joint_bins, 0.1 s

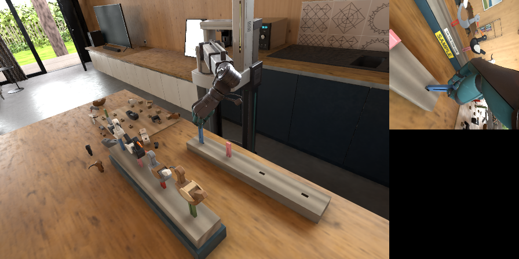R joints -45 94 148 -43 -86 43, 595 364 1061, -4 -42 -91, 99 -11 1, 5, tips 15 36 122, 24 56 122, 6 56 122, -8 30 68, -17 31 60. Torso joints 709. Base. Camera 1155 899 1541, -59 -60 -54, -66 74 -11

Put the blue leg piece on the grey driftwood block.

128 128 128 128 128 128 0 128 128 128 128 128 128 128 128 128 128 128 128 128 128 128 128 128 128 128
